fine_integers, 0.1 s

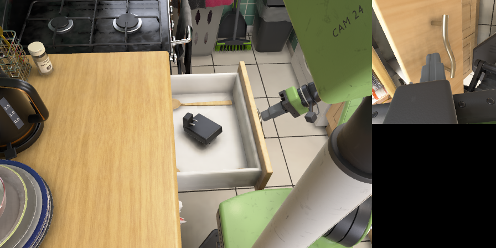R 433 -26 93, 0 77 -64, 0 -64 -77, 0. Camera -172 302 906, 58 -7 -81, -8 -100 3
43268,-2624,9261,-22682,-62,17,0

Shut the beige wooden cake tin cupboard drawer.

43328,-2557,8834,-22596,56,7,22
